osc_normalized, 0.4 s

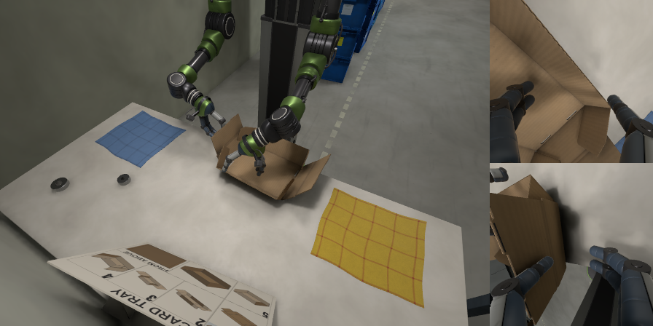R 438 -8 90, 0 53 -85, 1 -85 -53, 54, tips 0 -36 145, 12 35 146, -12 35 146. L 534 171 70, 20 -22 -95, 66 -69 30, 110, tips 0 64 145, 12 -63 147, -12 -63 147. Base. Camera 947 469 693, -54 -37 -76, -55 83 -2

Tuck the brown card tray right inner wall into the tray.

[0.000, 0.000, 0.000, 0.000, 0.000, 0.000, 0.14, 0.000, 0.000, 0.000, 0.000, 0.000, 0.000, 0.000, 0.000, 0.000, 0.027, 0.008, -0.106, 0.003, -0.004, 0.097, -0.76, 0.000, 0.000, 0.000, 0.000, 0.000, 0.000, 0.000, 0.000, 0.000, 0.000, 0.000, 0.000]
